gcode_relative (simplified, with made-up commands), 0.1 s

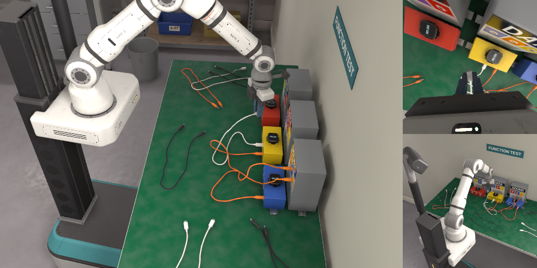R 648 109 134, 1 1 -100, 57 -82 -1, 11. Base. Camera 719 -1058 1090, -17 71 -68, 97 23 0

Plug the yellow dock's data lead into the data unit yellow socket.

G91 G1 X12.8 Y-18.7 Z2.1 A0.2 B0.0 C-5.2 S0.3
